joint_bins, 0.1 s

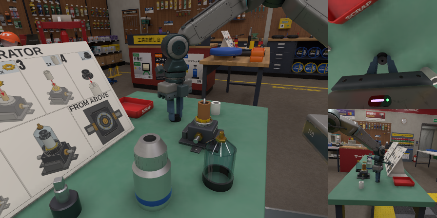R joints 31 47 47 92 -39 59 -115, 617 -7 818, 0 -1 -100, -60 -80 1, 26. Torso joints 411. Camera 518 579 1085, 21 -90 -38, -98 -22 -3

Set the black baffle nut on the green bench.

128 128 128 128 128 128 128 116 128
